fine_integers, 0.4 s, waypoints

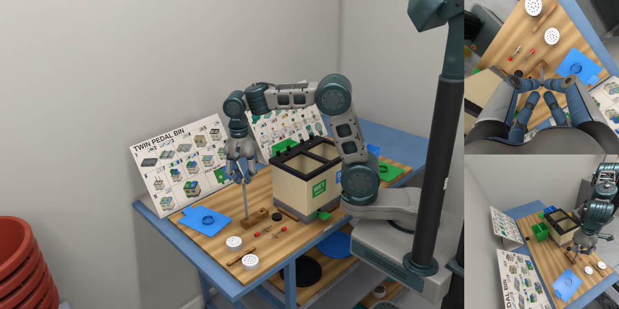R 482 330 222, 0 0 -100, 100 0 0, 17, tips 0 -18 157, 19 0 158, 0 18 157, -18 0 157. Base. Camera -431 1003 926, 72 -50 -48, -61 -79 -10
48198,32957,22185,-22185,-22218,-9,1734,0,-1797,15741,1858,0,15755,0,1838,15748,-1805,0,15746,0,0,0

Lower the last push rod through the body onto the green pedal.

48259,32879,19304,-22094,-22312,-18,1734,0,-1787,15735,1884,0,15749,0,1850,15746,-1815,0,15755,-2,0,1
